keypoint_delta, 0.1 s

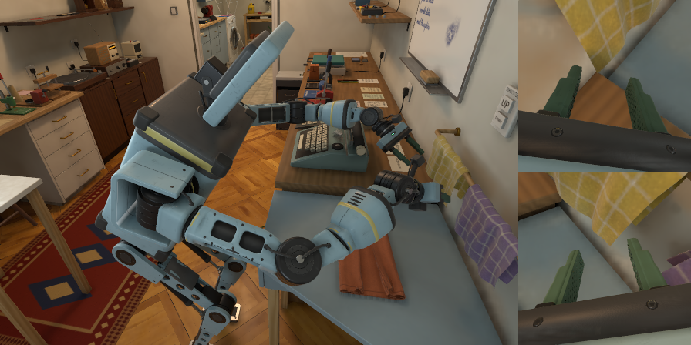R 480 544 669, 80 50 35, 59 -51 -63, 50. L 527 549 914, 60 50 -63, -79 50 -35, 50. Base. Camera 1459, -2 55 84, 100 4 0

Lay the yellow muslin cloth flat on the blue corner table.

R502501501 L502500500 B500500500
